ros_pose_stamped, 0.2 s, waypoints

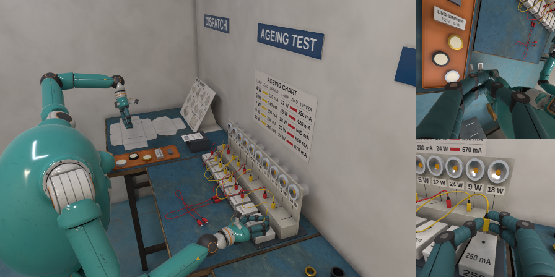R 593 -389 86, 100 0 -5, 1 -99 16, 6, tips 0 -12 143, 12 12 145, -12 12 145. L 360 395 230, -2 -51 -86, -3 -86 51, 0, tips 0 5 144, 12 -3 146, -12 -3 146. Base. Camera 36 -984 824, 44 78 -45, 86 -51 -3
right_pose: {position: {x: 0.5926, y: -0.3894, z: 0.0855}, orientation: {x: 0.721, y: 0.059, z: 0.688, w: 0.057}}
right_gripper: {position: 0.0062}
right_thumb: {thumb_x: 0.0000, thumb_y: -0.0116, thumb_z: 0.1433}
right_index: {index_x: 0.0115, index_y: 0.0117, index_z: 0.1454}
right_middle: {middle_x: -0.0115, middle_y: 0.0118, middle_z: 0.1451}
left_pose: {position: {x: 0.3600, y: 0.3952, z: 0.2301}, orientation: {x: 0.964, y: -0.017, z: -0.006, w: 0.265}}
left_gripper: {position: 0.0000}
left_thumb: {thumb_x: 0.0000, thumb_y: 0.0054, thumb_z: 0.1444}
left_index: {index_x: 0.0115, index_y: -0.0028, index_z: 0.1459}
left_middle: {middle_x: -0.0115, middle_y: -0.0026, middle_z: 0.1462}
base: {forward: 0.0000, left: 0.0000, turn_left: 0.000}

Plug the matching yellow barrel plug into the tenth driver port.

right_pose: {position: {x: 0.5933, y: -0.3900, z: 0.0755}, orientation: {x: 0.721, y: 0.059, z: 0.688, w: 0.057}}
right_gripper: {position: 0.0000}
right_thumb: {thumb_x: 0.0000, thumb_y: -0.0054, thumb_z: 0.1408}
right_index: {index_x: 0.0115, index_y: 0.0067, index_z: 0.1436}
right_middle: {middle_x: -0.0115, middle_y: 0.0059, middle_z: 0.1430}
left_pose: {position: {x: 0.3601, y: 0.3945, z: 0.2302}, orientation: {x: 0.964, y: -0.020, z: -0.004, w: 0.264}}
left_gripper: {position: 0.0005}
left_thumb: {thumb_x: 0.0000, thumb_y: 0.0041, thumb_z: 0.1444}
left_index: {index_x: 0.0115, index_y: -0.0023, index_z: 0.1455}
left_middle: {middle_x: -0.0115, middle_y: -0.0022, middle_z: 0.1456}
base: {forward: -0.0001, left: -0.0003, turn_left: 0.000}
